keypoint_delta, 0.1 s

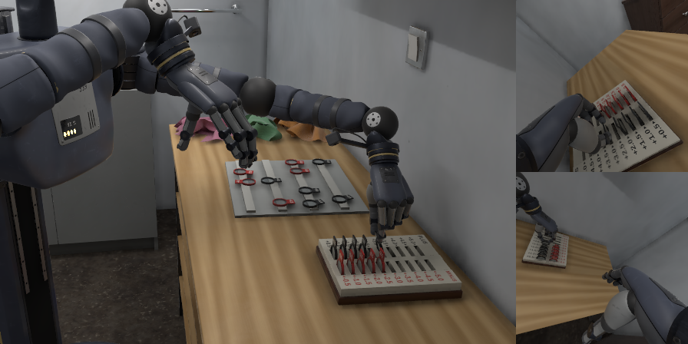R -57 313 818, 0 100 0, 92 0 -40, 96, tips 15 -12 123, 21 106 124, 4 106 125, -13 107 122, -28 104 102. L 253 547 987, -3 100 -3, -13 3 99, 8, tips 15 -31 124, 16 -64 125, 7 -45 64, -10 -42 57, -22 -41 52. Base. Camera 627, 1 39 92, 100 -3 0

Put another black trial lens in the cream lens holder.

R500500500 L509502501502500491500501507t500498500i500502500m500500500r500500500l500500500 B500500500
